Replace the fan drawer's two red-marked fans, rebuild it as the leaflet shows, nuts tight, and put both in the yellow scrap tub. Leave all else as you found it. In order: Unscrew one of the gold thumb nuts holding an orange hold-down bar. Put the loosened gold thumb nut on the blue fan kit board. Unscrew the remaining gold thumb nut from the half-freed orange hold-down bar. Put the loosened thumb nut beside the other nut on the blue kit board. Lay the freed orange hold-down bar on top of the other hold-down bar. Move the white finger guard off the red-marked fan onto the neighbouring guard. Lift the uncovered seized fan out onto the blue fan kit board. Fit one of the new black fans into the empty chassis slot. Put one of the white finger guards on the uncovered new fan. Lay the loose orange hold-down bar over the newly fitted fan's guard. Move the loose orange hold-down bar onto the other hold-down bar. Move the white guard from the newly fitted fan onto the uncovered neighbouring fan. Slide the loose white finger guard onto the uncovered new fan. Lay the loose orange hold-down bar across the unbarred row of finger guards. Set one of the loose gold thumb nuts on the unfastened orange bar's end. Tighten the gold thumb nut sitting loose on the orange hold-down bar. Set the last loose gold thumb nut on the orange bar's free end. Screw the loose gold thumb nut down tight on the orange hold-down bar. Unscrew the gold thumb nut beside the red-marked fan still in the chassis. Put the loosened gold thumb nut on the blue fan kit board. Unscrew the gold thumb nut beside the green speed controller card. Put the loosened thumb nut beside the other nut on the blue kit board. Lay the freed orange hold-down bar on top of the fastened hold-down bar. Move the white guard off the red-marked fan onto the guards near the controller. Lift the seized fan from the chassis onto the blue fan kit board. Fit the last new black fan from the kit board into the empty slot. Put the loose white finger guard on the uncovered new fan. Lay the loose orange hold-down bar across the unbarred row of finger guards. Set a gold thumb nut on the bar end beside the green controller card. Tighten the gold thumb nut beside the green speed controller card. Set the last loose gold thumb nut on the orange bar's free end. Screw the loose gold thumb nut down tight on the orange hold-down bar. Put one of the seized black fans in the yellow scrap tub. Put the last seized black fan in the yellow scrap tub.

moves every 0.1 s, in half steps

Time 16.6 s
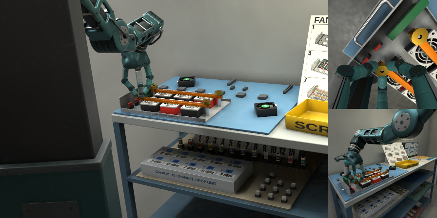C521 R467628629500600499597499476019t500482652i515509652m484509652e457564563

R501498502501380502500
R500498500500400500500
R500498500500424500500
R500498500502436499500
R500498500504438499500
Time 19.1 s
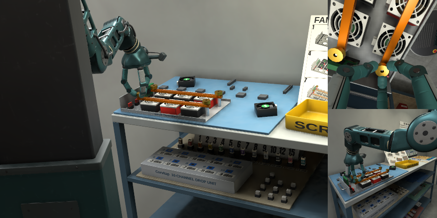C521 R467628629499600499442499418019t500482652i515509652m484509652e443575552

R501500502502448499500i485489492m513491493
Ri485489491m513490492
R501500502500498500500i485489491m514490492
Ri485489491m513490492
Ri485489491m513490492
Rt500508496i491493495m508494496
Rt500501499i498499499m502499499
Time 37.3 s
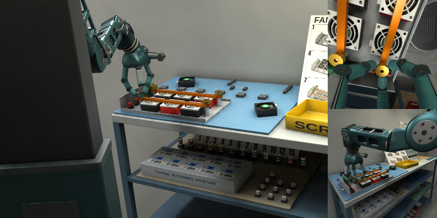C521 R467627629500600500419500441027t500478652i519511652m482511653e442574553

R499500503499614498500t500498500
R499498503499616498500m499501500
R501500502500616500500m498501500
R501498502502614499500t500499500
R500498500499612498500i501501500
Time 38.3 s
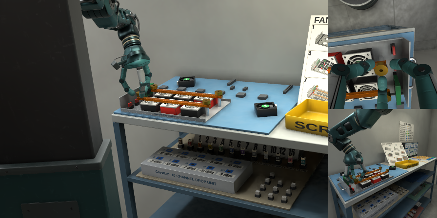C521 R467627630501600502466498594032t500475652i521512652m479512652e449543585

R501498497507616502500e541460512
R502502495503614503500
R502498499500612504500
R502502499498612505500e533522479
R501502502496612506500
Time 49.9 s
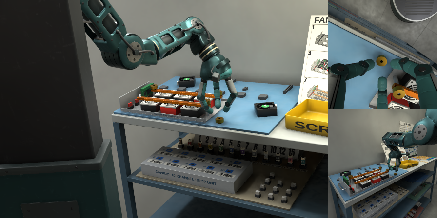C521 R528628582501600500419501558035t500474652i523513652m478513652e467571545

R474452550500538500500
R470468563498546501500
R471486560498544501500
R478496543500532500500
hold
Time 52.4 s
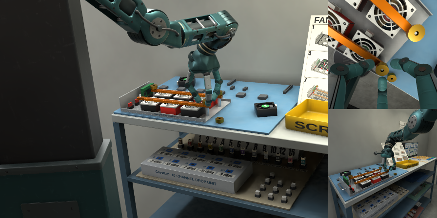C521 R521627595500600500588500452035t500474652i523513652m478513652e483560548

R500500500500532500500
hold
hold
hold
R500500500500496500500t500503500i497498500m503499500
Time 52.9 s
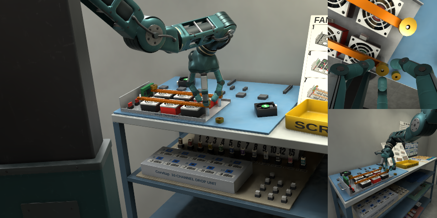C521 R521627595499600500580500440035t500474652i523513652m478513652e482562546

R501500502t500504500i496498500m503498500
R501500502499496498500i496498500m503498500
R500502500499494498500t500504500i496497500m504498500
R500502500500492500500t500504500i496498500
R500500500500484500500i496497500m504498500
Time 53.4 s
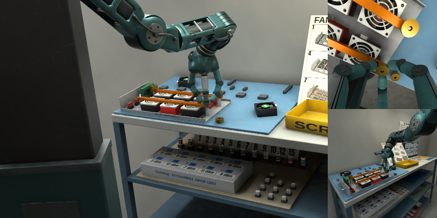C521 R521628595500600500583500444024t500480652i517510653m482510652e482561547

R502500499500448500500t500499500i496497500m504498500
R502500499500408500500t500501500i499499500m501500500
R501498502502386499500t500510496i489494494m511494494
R499498503501382497500t500519491i479488486m520488487e530422561
R498498501500382496500t500521489i476486484m523487485
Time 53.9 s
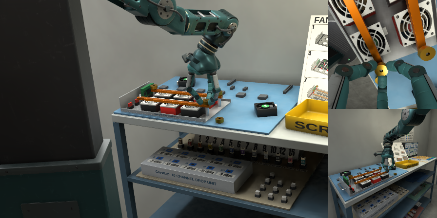C521 R521628595501600501598499518019t500480652i514508652m485509651e490546558

R497498499502382495500t500523488i475485483m524486484
R497496499500382496500t500524487i474485482m524486483
R497496499497382499500
R500498500494382500500
R500498500494380502500
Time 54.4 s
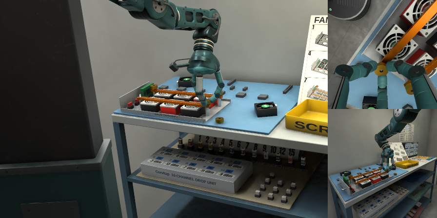C521 R521628595501600502531498595018t500481652i514508652m486508651e484546565

R502498499496382500500
R501498497499382498500
R501498497499382498500t500523487i475484481m523485484
R502498499499382498500
R504498499500382500500i475484482m523485484
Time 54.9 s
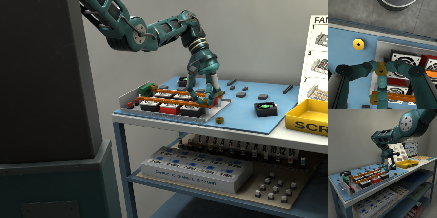C521 R520628595499600500431500573018t500481652i514508652m486508651e468565556

R504498499502382499500i475484481m523485484
R504498499502382499500i475484481m523485484
R504498500502382499500t500523487i475484481m523485484
R504498500502384499500i475484482m523485484
R504498500504390499500i475484482m523485484
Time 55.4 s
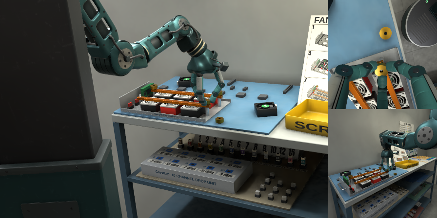C521 R520628595500600499403499476018t500481652i514508652m486508651e460575542

R505498502504428499500i475484481m523485484
R506498504503470501500i475484482m523484484
R506498504503494501500i475484482m522484484
Ri475483482m522484484
Rt500519490i480486486m518487488
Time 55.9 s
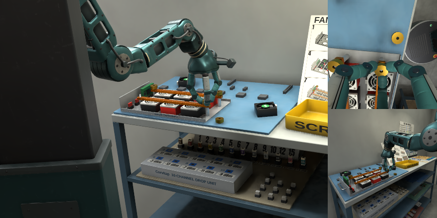C521 R520628594501600500416500446018t500481652i514508652m485508651e459576538

R504496505t500508497i492494496m507495496
R504496505501504502500t500499500i501500500m500500501
Rt500499500m499500500
R503498503501504502500t500498500i501501500m499500500
R501500504503506501500t500498500i501501499m499501499
R501500504503514501500t500497500i502501499m499501499
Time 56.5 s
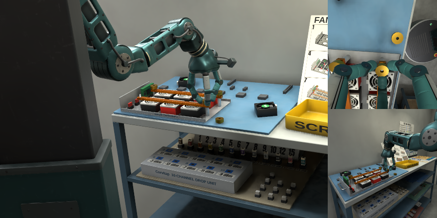C521 R521627595501600500414500448025t500479652i517510652m482510652e460576538

R499500503501548502500t500499500
R498502501499588503500
R498502501498610501500m500500499
R501500502499616498500t500499500i502501500m499501500
R501498502499616498500i503501501m498501501
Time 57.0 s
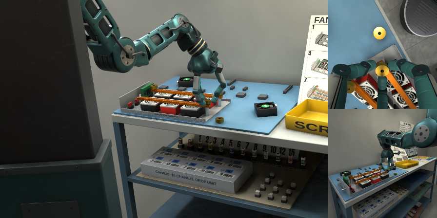C521 R521628595499600500400499509027t500478652i518511652m482511651e462572547

R501498502500616500500t500498500m498501501
R501500502500614500500m498501501
R501500502500614500500
R500500500498614501500
R502498499500616500500
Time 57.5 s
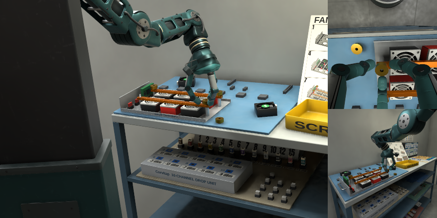C521 R521628595500600500467500594032t500476652i521512652m479512652e474558561

R502498499502616499500
R501500497504616499500
R499498498506616498500
R499500496506614500500
R499500498503614503500
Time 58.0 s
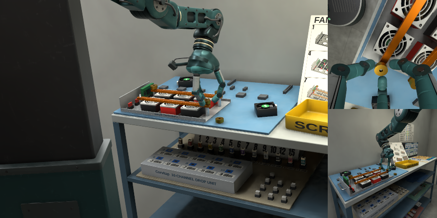C521 R521627595503600503557496582032t500475652i521512652m479512652e487545564

R501500497500616504500
R502498499498614505500
R500502500498614507500
R500502500500616504500
R499500498501614502500
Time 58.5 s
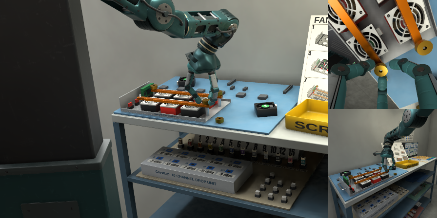C521 R521628595500600499598499482032t500475652i521512652m479512652e488553553

R497500497502614499500
R497500499502614499500
R497500499500616500500
R498500501500616500500
R498500501500614500500
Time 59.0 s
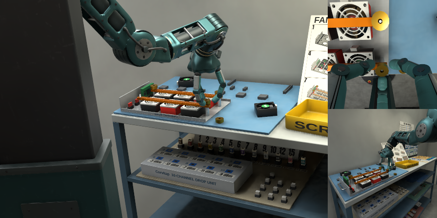C521 R521627595500600499534499406032t500475652i521512652m479512652e473570540

R499500498500614500500
R497500499500616500500
R498500501502610499500
R499500503501572497500
R499500503501530497500
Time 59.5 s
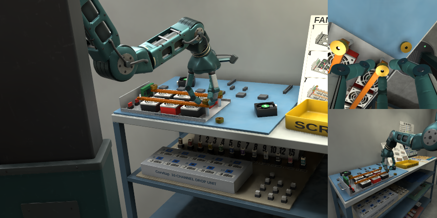C521 R521627595500600500445500416032t500475652i521512652m479512652e462576537

R501500502500506500500
hold
hold
hold
hold
R497500499
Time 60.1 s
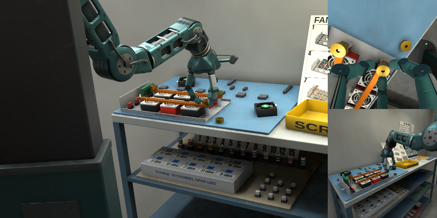C521 R521627595500600500443500418032t500475652i521512652m479512652e462576537

hold
hold
hold
R500502500500498500500t500504500i496498500m504498500
R500502500498496501500
R500500500498496501500t500504500i496497500m504498500
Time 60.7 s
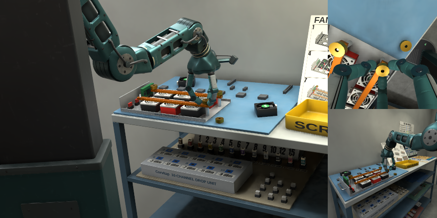C521 R521628595500600499445499417025t500479652i518510653m482510652e462576537

R500498500500494500500t500504500i495497500m504498500
R500500500500492500500t500504500m504498500
R500500500500484500500t500499500i499499499m501500500
R499500498500448500500t500504498i493496496m506496497
R499502498500408500500t500508496i488493493m511493494
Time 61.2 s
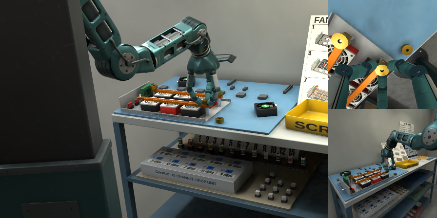C521 R520628594500600499469499405021t500480652i516509652m484509652e463576537

R501500502500386500500i490494495m510494495
R501500502501378502500t500509496i489493494m510494494
R501498502501376502500t500510496i487492494m511493494
R501498502501376502500t500511495i486491492m513492493
R501498502501376502500t500512495i484490491m514491492
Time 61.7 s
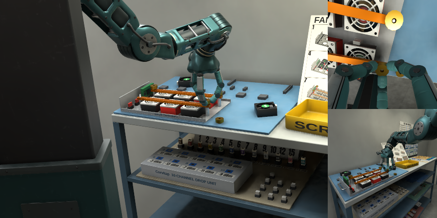C521 R521628594500600499571499430020t500481652i515509652m485509652e477566543

R501498502501376502500
R499498503500380500500
R499498503500380500500
R499498503499380498500
R496498501500378496500
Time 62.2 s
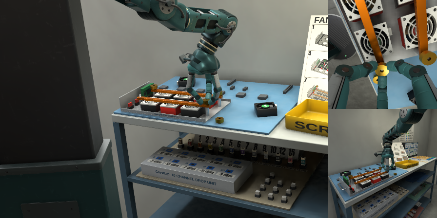C521 R521628595501600501595499530019t500481652i515509652m485509652e491545559

R496498501500378496500
R498498501499380496500e474494533
R498498501497378499500
R498498501496376500500
R498500501496376500500
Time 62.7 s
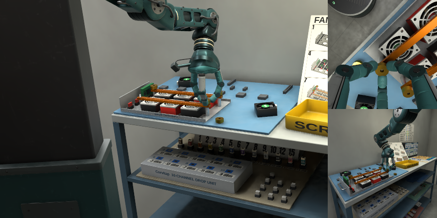C521 R521628595499600501517499599019t500481652i515509652m485509652e484546566

R498500501497380499500t500512494i485491492m515491492
R497500499499380496500
R497500499500376496500
R497500499501374497500
R499500498501376497500
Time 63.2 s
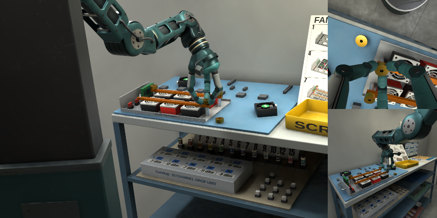C521 R520628595498600500420499560019t500481652i515508652m485509652e468566555

R499500498501376497500i486491492m514491492
R499498498501374497500
R501498497501378497500i486491492m514491492
R502500499503382497500i487491492m513491492
R502498499503406497500t500513494i486490492m513491492
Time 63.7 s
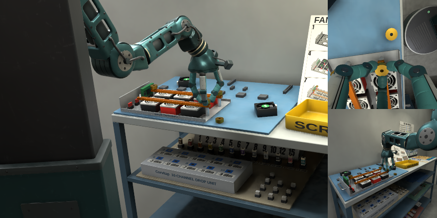C521 R520628595499600499409498459019t500481652i515509652m485509652e460575541

R502498499503450497500i486490492m513491492
Ri486490492m513490492
R503498501502498499500t500509496i491493495m508493495
Ri491493495m508493495
Ri490492495m509492495
Rt500505498i494495497m506496497
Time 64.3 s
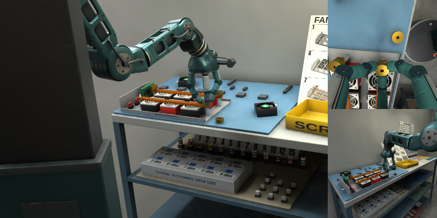C521 R520628595500600500415500447020t500481652i516509652m484509652e460576539

Rt500501500i499499500m501499500
R503498501500502500500t500499500i501500500m499500500
Rt500498500i501501500m499501500
R501500502500504500500t500498499i501501499m499501499
R500500500500508500500t500497499i502501499m498501499
R500500500500528500500t500498500i503501499m498501499
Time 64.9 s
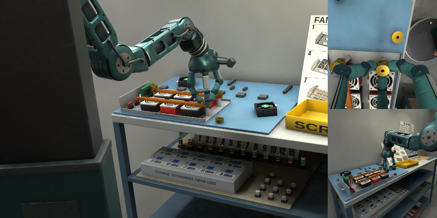C521 R521627595500600500413500450026t500478651i518510652m482510652e460576539

R500500500500568500500i502501500m498501500
R498502501500600500500t500499501i503502501m498501501
R499500503499612498500
R501500502499616498500t500499500
R501500502500616500500t500499500m499501500
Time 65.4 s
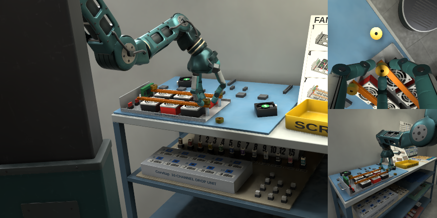C521 R521628595500600500405500530031t500476652i521512653m480512652e463571548

R501500502500616500500
R501498502498614501500
R500498500498614501500
R502498499500616500500
R502500499499616498500
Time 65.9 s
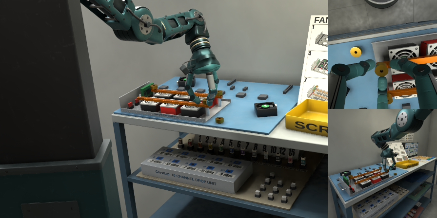C521 R521628595500600500479500598033t500476652i521512653m479512652e476556562

R500500500502614499500
R499498498504614499500
R500500496504616499500e550444496
R500500496502616499500
R499500498501616502500
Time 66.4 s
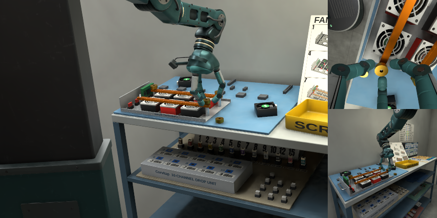C521 R521628595502600502566497575033t500476652i521512653m479512652e489540565

R500500500500612504500
R500500500500606504500
R499500498500602504500
R499500498501606502500
R499500498500612500500
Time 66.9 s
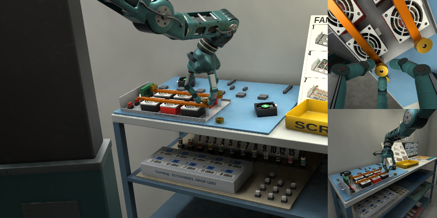C521 R521627595500600499599500487033t500476652i521512653m479512652e487555552

R497502499500614500500
R497500499500614500500
R499500498502616499500
R499500498502616499500
R498500501499614498500
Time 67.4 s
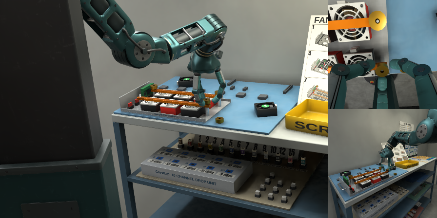C521 R521628595500600500529500404033t500476652i521512653m479512652e472571540

R498500501499614498500
R498500501499614498500
R498500501502604499500
R499498503502564499500
R501500502500524500500
